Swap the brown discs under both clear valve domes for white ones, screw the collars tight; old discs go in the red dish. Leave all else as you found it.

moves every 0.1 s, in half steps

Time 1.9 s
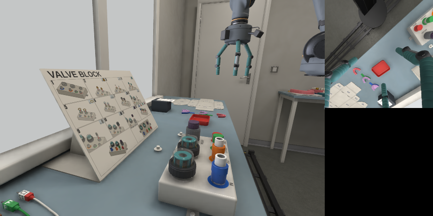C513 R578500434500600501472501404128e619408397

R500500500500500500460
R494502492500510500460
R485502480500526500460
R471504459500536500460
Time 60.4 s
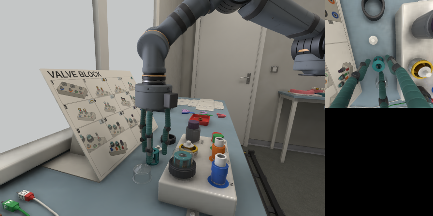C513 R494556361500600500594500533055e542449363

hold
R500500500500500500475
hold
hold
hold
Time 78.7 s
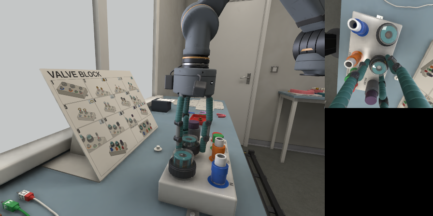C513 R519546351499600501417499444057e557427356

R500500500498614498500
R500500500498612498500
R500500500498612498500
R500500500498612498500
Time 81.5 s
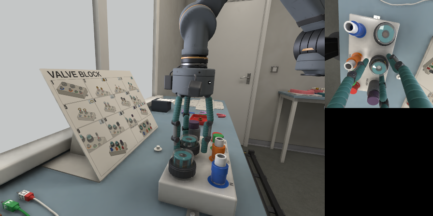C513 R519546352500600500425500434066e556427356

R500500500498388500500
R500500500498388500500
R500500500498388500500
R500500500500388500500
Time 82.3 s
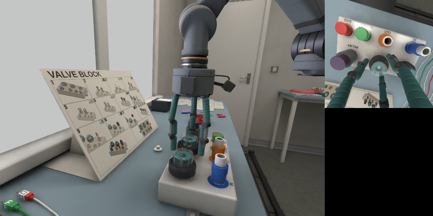C513 R519546351500600500572500431066e557428358

R500500500500388500500
R500500500498388500500
R500500502498388500500
R500500500500388500500
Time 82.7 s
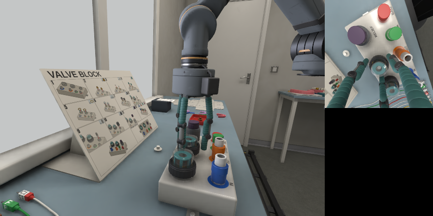C513 R519546352500600500600500507066e558429359

R500500498500388500500
R500500500500390500500
R500500500498388500500
R500500502498388500500
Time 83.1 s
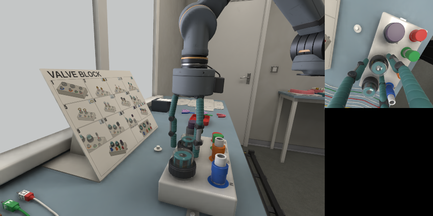C513 R519546351500600500562500578066e558430360

R500500500500396500500
R500500500500434500500
R500500500500476500500
hold
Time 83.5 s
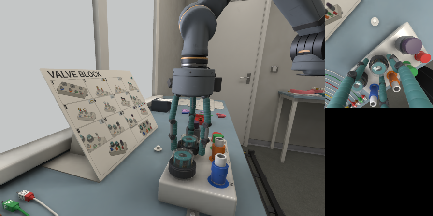C513 R519546352500600500527500596066e559430360

hold
R500500500500500500482
hold
R500500500500502500500
hold
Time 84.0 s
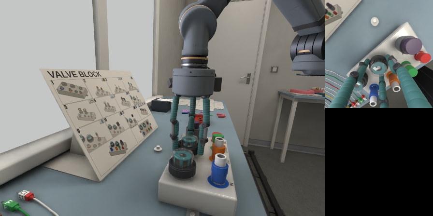C513 R519546351500600500527500596059e559430360

hold
R500500500500508500500
R500500500500548500500
R500500500500588500500
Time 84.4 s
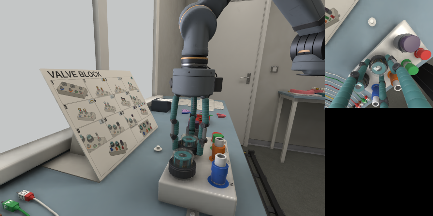C513 R519546351500600500541500591058e559430360

R500500500500608500500
R500500500502612500500e500500498
R500500500502612500500
R500500500502612500500
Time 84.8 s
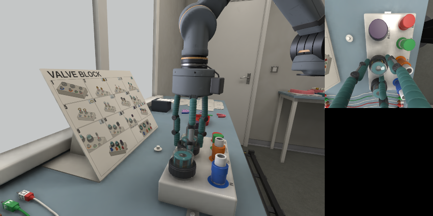C513 R519546351500600500594500533057e558430360

R500500500502612500500
R500500502502612500500
R500500502502612498500
R500500502502612498500
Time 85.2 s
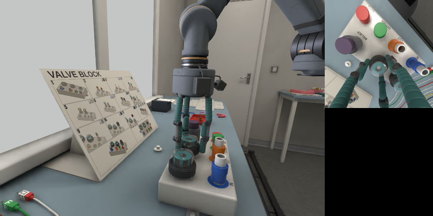C513 R519546351500600499588500452057e558429359

R500500502502612498500
R500500500502612498500
R500500502502612498500
R500500502502612496500
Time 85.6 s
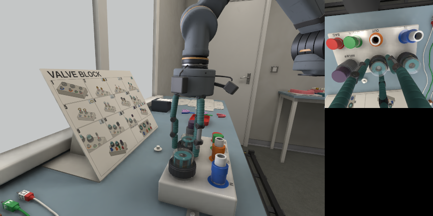C513 R519546351499600499524499403057e557428358

R500500500502612496500
R502500500502610496500
R502500500502612496500
R502500500500612496500
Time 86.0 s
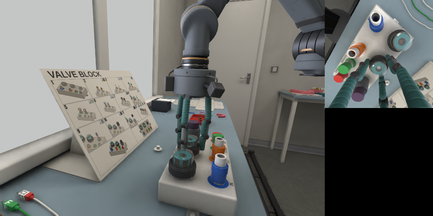C513 R519546351499600500445499416057e557427357

R502500500500612496500
R500500500500612498500
R500500500500612498500
R500500500500612498500
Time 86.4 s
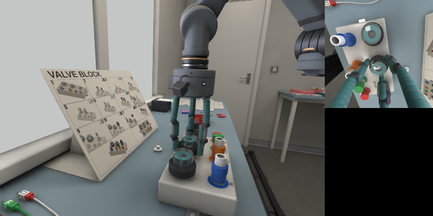C513 R519546352499600501401499484057e556427355

R500500500498612498500e498500502
R500500500500612498500
R500500500500612500500
R500500500500612500500
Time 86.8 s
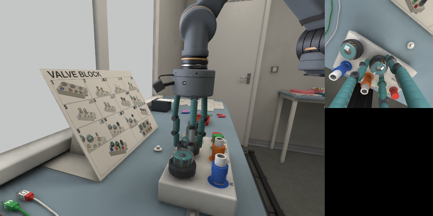C513 R519546352500600500421499562057e555427354

R500500500500612500500
R500500500500604500500
R500500500500566500500
R500500500500524500500
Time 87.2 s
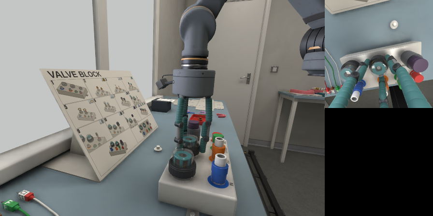C513 R519546352500600500479500598057e555426353

hold
hold
R500498500500500500510
R500498500500500500509
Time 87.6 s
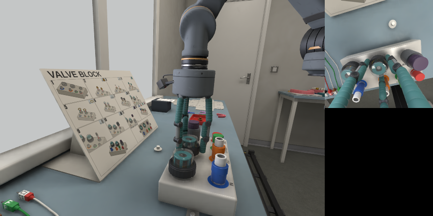C513 R519546352500600500481500598060e555426353

hold
hold
R500502500500492500500
R500502500500454500500
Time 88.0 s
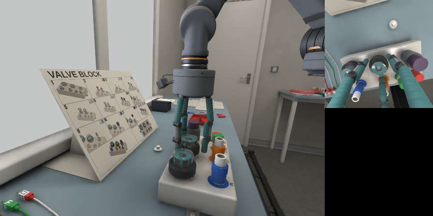C513 R519546352500600500475500597066e555426353

R500500500500412500500
R500500500500392500500
R500500500498388500500
R500500500498388500500
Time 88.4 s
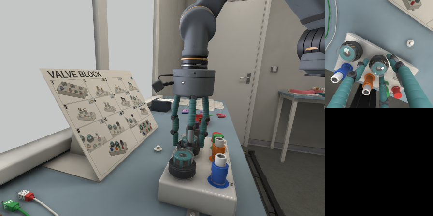C513 R519546352500600500414500551066e555427354

R500500500498388500500
R500500500500388500500
R500500500500388500500
R500500500498388500500
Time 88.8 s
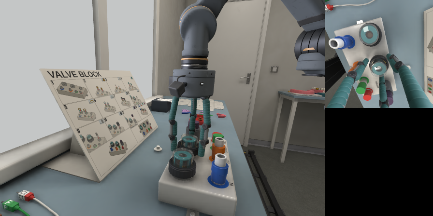C513 R519546351500600500405500470066e556427355

R500500500498388500500
R500500500498390500500
R500500500498388500500
R500500500500388500500
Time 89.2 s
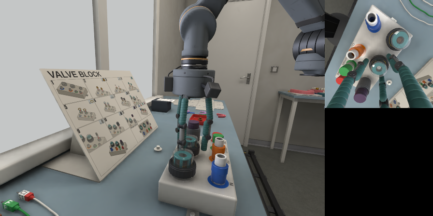C513 R519546351500600500458500409066e556428357

R500500500500388500500
R500500500498388500500
R500500500498388500500
R500500500498388500500
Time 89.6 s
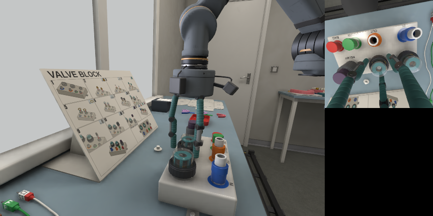C513 R519546351500600500538500408066e557428358

R500500500500388500500
R500500500500388500500
R500500500500390500500
R500500500498388500500
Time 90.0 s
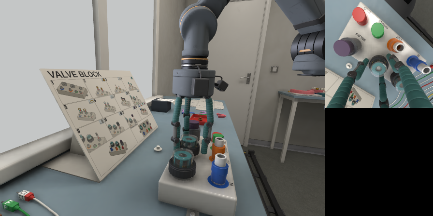C513 R519546351500600500594500465066e557429358

R500500502498388500500
R500500502500388500500
R500500500500388500500
R500500498500388500500
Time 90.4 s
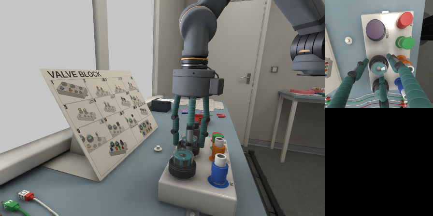C513 R519546352500600500589500546066e558430359

R500500500498388500500
R500500500498388500500
R500500500500396500500
R500500500500434500500
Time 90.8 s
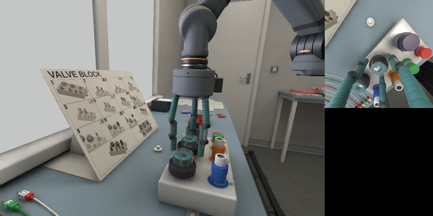C513 R519546351500600500531500595066e558430360

R500500500500476500500
hold
hold
R500500500500500500482
hold
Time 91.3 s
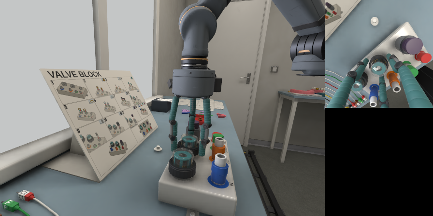C513 R519546351500600500527500596066e558430360

R500500500500502500500
hold
hold
R500500500500508500500
